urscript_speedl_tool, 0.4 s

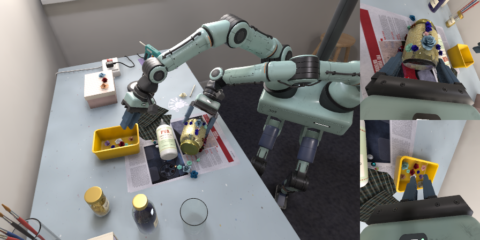R -214 553 557, -52 82 -25, -61 -56 -56, 19. L 35 630 614, -46 54 -71, -87 -45 22, 87. Camera 679, -3 69 72, 100 5 0

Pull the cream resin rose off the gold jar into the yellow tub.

speedl(in_tool([-0.031, -0.015, 0.090, 0.00, 0.00, 0.00]), a=5) # right
rq_move(216) # right
speedl(in_tool([0.000, 0.000, 0.000, 0.00, 0.00, 0.00]), a=5) # left
rq_move(45) # left
